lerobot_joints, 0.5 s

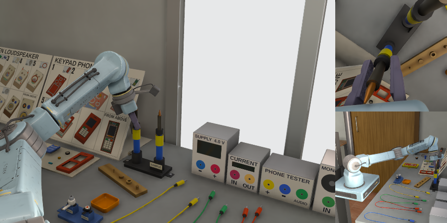R joints -56 93 -119 77 50 122 160, 653 224 146, 26 -24 -94, -67 -74 1, 29. Torso joints 497. Camera -170 -381 568, 80 48 -35, 52 -85 2
{"j1.pos": -56.2, "j2.pos": 93.4, "j3.pos": -119.2, "j4.pos": 76.6, "j5.pos": 49.7, "j6.pos": 122.4, "j7.pos": 160.1, "grip.pos": 40, "t1.pos": 497.2}

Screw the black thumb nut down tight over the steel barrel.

{"j1.pos": -58.1, "j2.pos": 88.5, "j3.pos": -110.2, "j4.pos": 85.2, "j5.pos": 62.6, "j6.pos": 111.8, "j7.pos": 119.2, "grip.pos": 42, "t1.pos": 499.2}
